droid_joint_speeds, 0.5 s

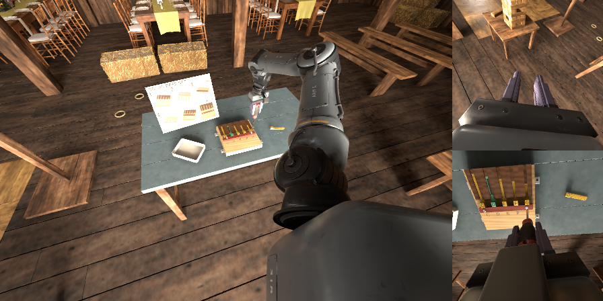R joints 41 108 -76 65 -64 26 111, 136 -822 223, 0 0 -100, -83 -56 0, 33. L joints 98 109 -131 75 -14 39 -119, 335 726 171, 76 -21 -62, -27 -96 0, 30. Torso joints 545. Head -80 53. Camera 173 -73 820, 11 -59 -80, -98 -18 0

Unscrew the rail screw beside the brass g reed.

[0.12, 0.00, -0.05, -0.01, -0.05, -0.04, 0.50, 1.00, 0.00, 0.00, 0.00, 0.00, 0.00, 0.00, 0.00, 0.68, 0.000, 0.00, 0.00]
